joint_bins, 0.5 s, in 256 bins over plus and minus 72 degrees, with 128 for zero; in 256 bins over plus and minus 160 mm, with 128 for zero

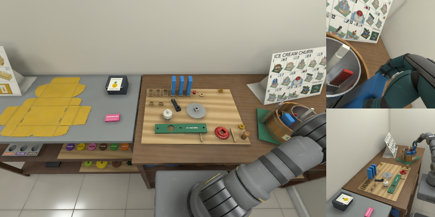R joints 62 44 -10 66 36 33 -41, 347 -557 1021, 8 -8 -99, 65 -75 12, 43, tips 13 12 104, 20 68 105, 5 68 105. Torso joints 577. Base. Head 0 52. Camera 14 157 1542, 61 0 -79, 0 -100 0

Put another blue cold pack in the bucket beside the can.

129 129 130 130 129 125 125 88 128 128 128 128 128 128 128 128 128 128 128 128 128 128 128
